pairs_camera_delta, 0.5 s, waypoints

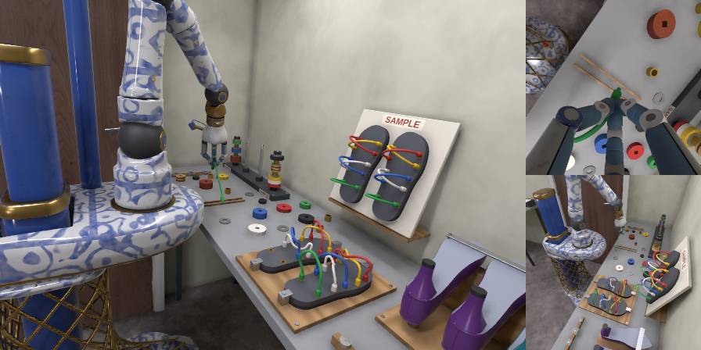R -178 -48 1049, -13 82 55, 79 -25 57, 0, tips 0 -5 147, 3 4 148, -7 6 147. Base. Camera 451, 9 -95 -29

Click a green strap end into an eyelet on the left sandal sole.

position x=+73 y=+39 z=-101 rotation rx=-9.3 ry=+11.2 rz=+2.5 grip=+60 thumb thumb_x=+0 thumb_y=+36 thumb_z=-30 index index_x=-41 index_y=-26 index_z=-51 middle middle_x=+41 middle_y=-26 middle_z=-48 | base forward=+0 left=+0 turn_left=+0.0
